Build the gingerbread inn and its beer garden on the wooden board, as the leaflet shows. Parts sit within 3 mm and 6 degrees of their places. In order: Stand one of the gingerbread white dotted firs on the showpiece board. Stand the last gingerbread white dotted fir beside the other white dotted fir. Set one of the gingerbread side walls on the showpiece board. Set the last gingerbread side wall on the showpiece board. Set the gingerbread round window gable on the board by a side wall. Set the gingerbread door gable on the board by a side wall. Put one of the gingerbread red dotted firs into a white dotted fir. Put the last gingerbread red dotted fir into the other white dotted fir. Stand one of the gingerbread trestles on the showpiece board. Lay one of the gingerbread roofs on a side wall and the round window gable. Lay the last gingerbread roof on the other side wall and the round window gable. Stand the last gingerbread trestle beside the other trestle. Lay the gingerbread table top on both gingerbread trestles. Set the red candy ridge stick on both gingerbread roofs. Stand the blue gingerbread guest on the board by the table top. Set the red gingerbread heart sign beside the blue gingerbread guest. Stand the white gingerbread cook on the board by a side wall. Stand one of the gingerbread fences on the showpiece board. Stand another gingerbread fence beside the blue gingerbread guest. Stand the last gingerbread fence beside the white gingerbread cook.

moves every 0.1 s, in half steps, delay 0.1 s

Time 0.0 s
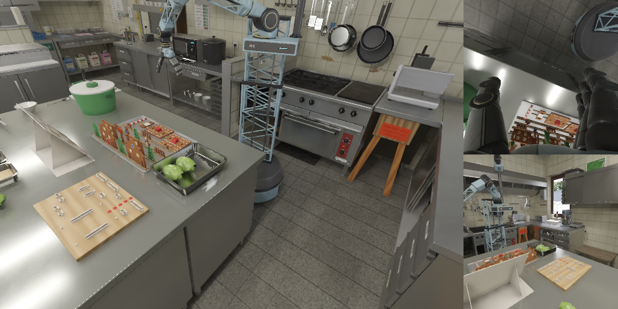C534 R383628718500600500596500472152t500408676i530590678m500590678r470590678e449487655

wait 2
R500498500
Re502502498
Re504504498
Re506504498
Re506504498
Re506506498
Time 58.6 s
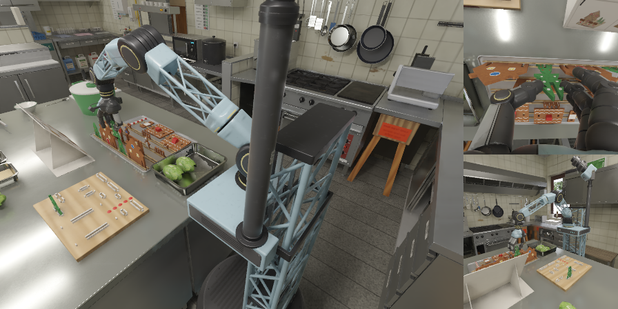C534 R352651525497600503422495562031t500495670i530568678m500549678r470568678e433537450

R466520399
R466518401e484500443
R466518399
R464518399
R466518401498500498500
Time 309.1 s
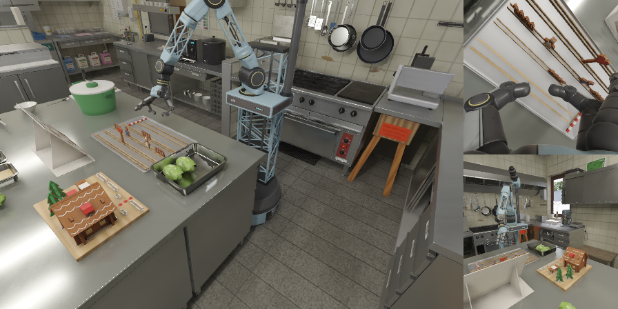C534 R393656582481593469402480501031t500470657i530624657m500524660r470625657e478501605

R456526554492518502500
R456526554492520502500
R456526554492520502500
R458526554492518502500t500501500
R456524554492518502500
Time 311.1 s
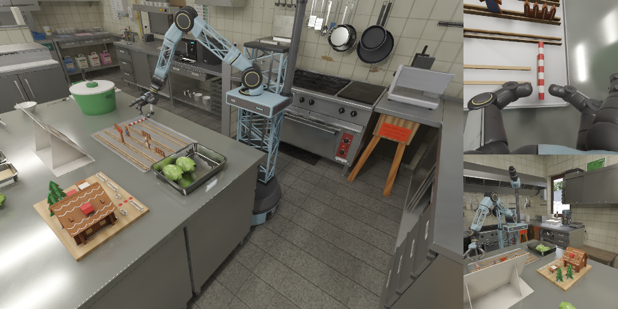C534 R347685639454582464426487566027t500473658i530624657m500524660r470625657e438532638

R498506504500502502500
hold
hold
hold
hold
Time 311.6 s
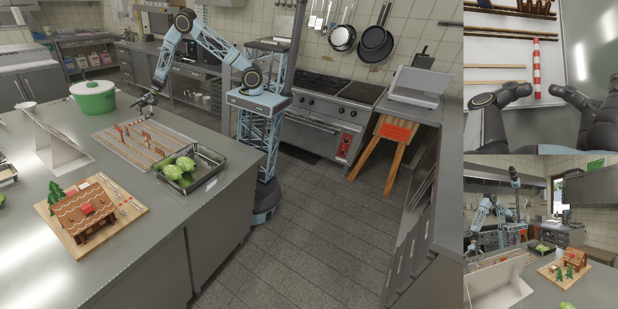C534 R346687640453581465427487567027t500473658i530624657m500524660r470625657e437534639

R502506500500502500500e496506492
R502516500
R500522500
R500524502500502500500
R500518502
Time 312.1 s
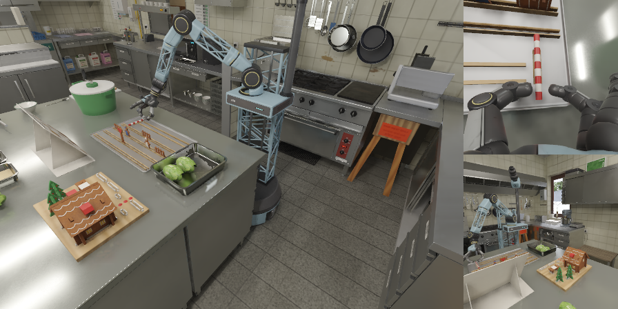C534 R346691641453581465428488568027t500473658i530624657m500524660r470625657e435536639

R500512500
R500506500
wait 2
Rt500501500m500498500
Rt500505500m500495500
hold
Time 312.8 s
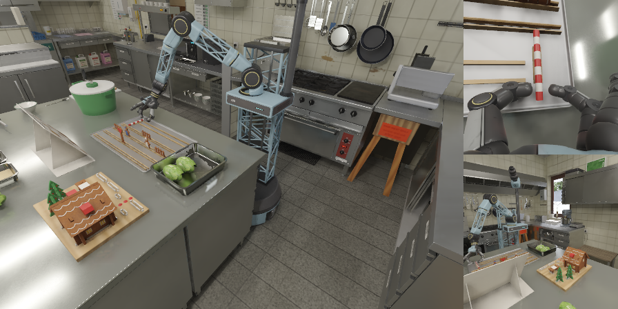C534 R346693641453581466428487569027t500473658i530624657m500524660r470625657e434538639

Rm500495500
Rt500503500m500495500
Rt500503500m500495500
Rt500503500m500495500
Rt500504500m500495500
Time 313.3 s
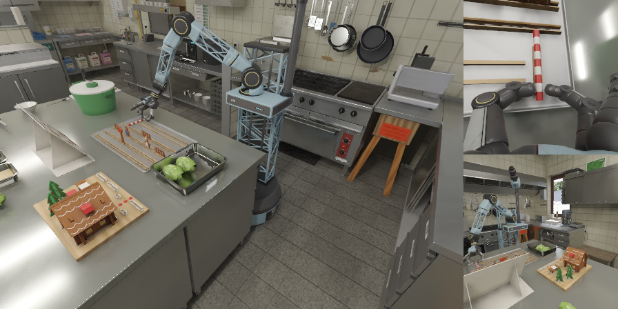C534 R346693641453581466428487569014t500479658i530624657m500516660r470625657e434538639

Rt500504500m500495500
Rt500504500m500495500
Rt500499500m500495500
Rt500501498i500500501m500497498r500500501
Rt500504497i500498502m500494496r500495504
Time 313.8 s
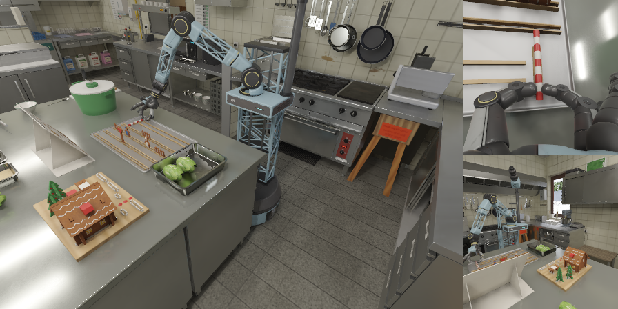C534 R346693641453581466428487569006t500481659i530625656m500511661r470625657e434538639

Rt500507496i500493506m500492494r500493506
Ri500491508m500491494r500489509
Rt500508496i500491507m500490494r500493505
Ri500494504r500495503
Ri500494504r500498501
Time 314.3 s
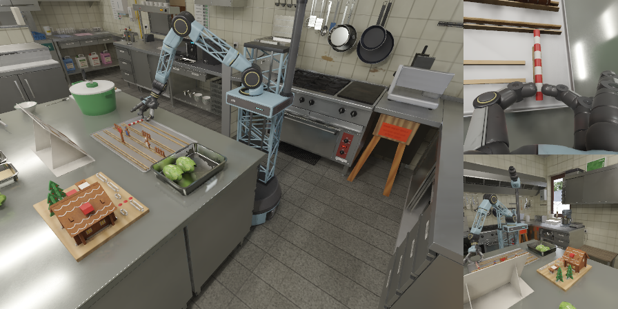C534 R346693641453581466428487569006t500481658i530613667m500511660r470609669e434538639

Ri500495504r500501499
Ri500493504
R500490500
R502474500
R502454500i500496502r500504498
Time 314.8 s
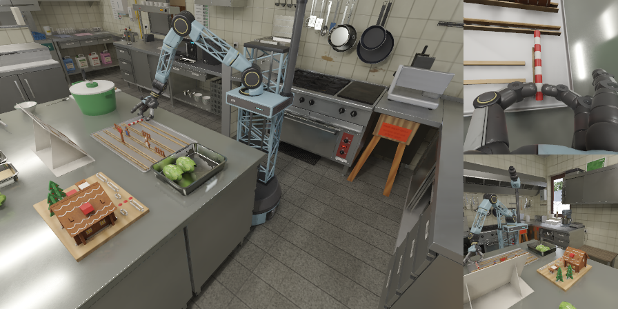C534 R346692641453581466428487569006t500481658i530603673m500511660r470604673e434537639

R500442498
R500448496i500496502
R500462494
R500480496i500497501r500499500
hold
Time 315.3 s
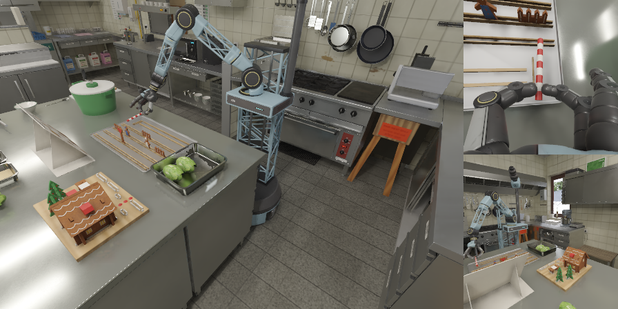C534 R346680640453581466428487569006t500482658i530599675m500511660r470608670e440529637

Ri500497501r500498501
Ri500497501r500495503
R500498500
R500486500
R500470498
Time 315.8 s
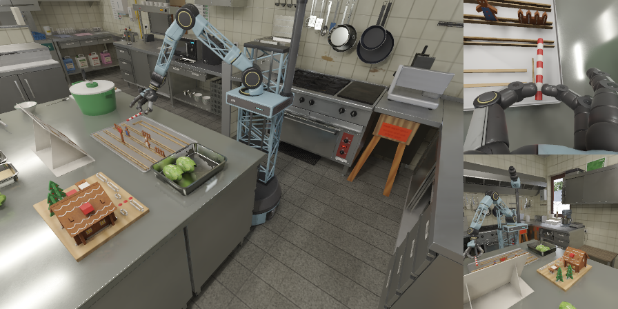C534 R346679640453581466428488569006t500482658i530595676m500511660r470602673e441529637

R502452492
R503442482
R505442468
R504448454500498500500
R506458444
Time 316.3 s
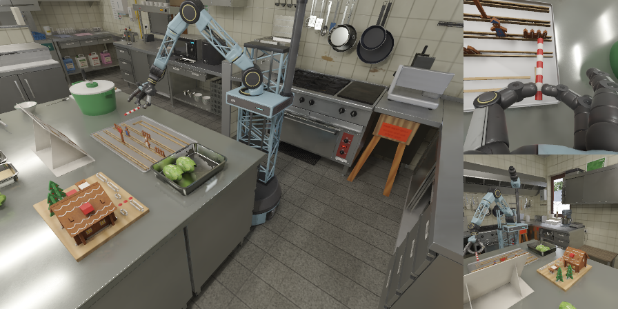C534 R347665635453581466428487569006t500482658i530595676m500511660r470601674e448521633

R508466438498498500500
R507472434
R507478432498498500500
R507482430498498502500
R507484430
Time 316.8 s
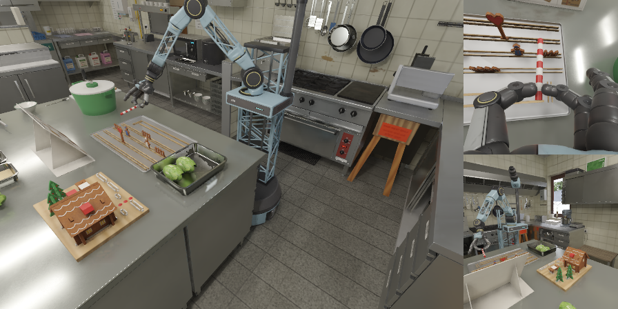C534 R349657617453580464427488568006t500482658i530595676m500511660r470601674e455514626

R507486430
R509488428498498500500
R509492430498498502500
R507492430
R507492430498500502500
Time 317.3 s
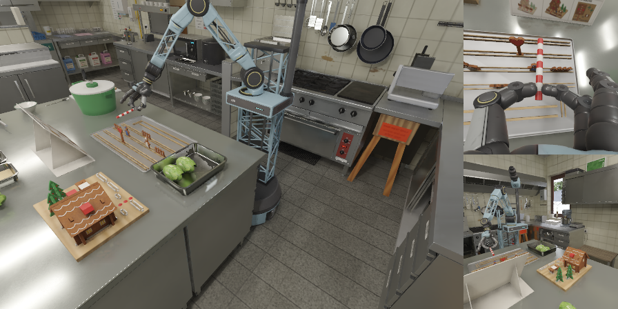C534 R351654598452579463427488567006t500482658i530595676m500511660r470601674e459511620

R509492428
R507494430498498500500e509498468
R507492428
R507494428498498502500
R509492430
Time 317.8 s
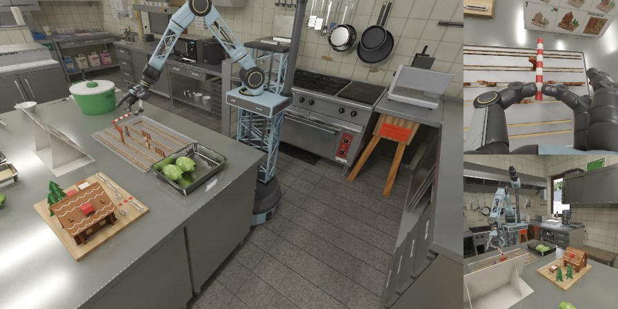C534 R353653578452579461426488566006t500482658i530595676m500511660r470601674e462510612

R509492432
R507492428498500502500
R507492428498498502500
R507494430
R509494430
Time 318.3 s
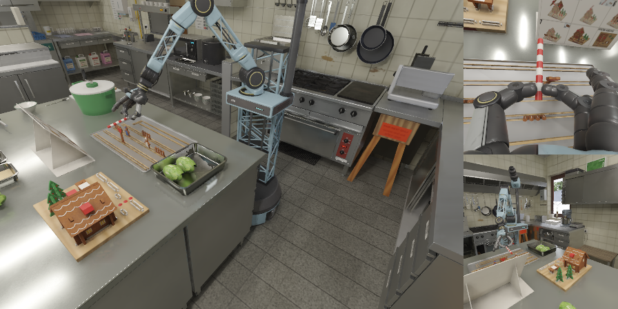C534 R356651559451577459426488566006t500482658i530595676m500511660r470601674e464510605

R509492428498500502500
R507490430
R507492430498498502500
R507494430
R509492428498498502500
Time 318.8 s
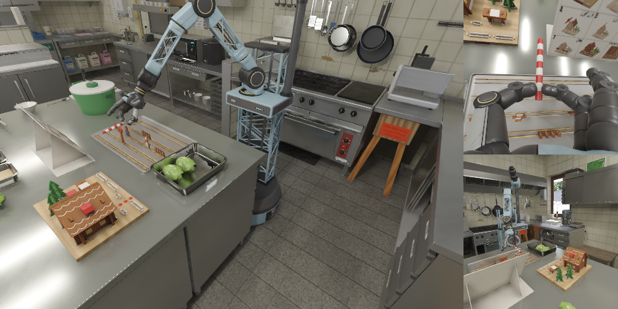C534 R358649539451576458425488565006t500482658i530595676m500511660r470601674e465511598

R507492428
R509492428
R507492430498500500500
R507490430496498502500
R507492430
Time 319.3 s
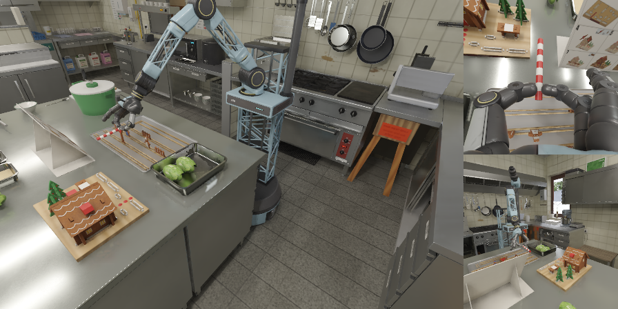C534 R360647519451575457425488565006t500482658i530595676m500511660r470601674e466513592

R507492428e503512470
R507492430e512512453
R507490426498498502500e522512441
R507490426t500507497m500489493e528514437
R507492430498500502500e530518437
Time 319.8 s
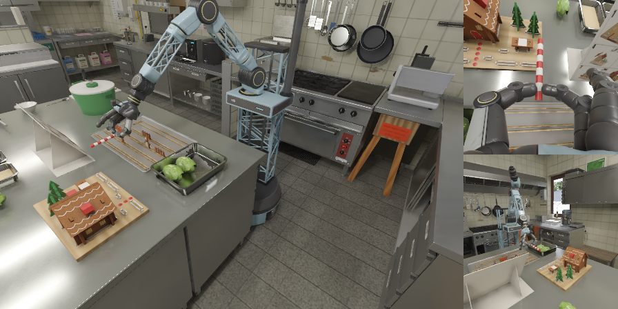C534 R363645500451574455424488564006t500482658i530595676m500511660r470601674e469516580

R507490430498500502500e530520439
R507490428
R507492428498498502500
R509494428
R505492432498500502500
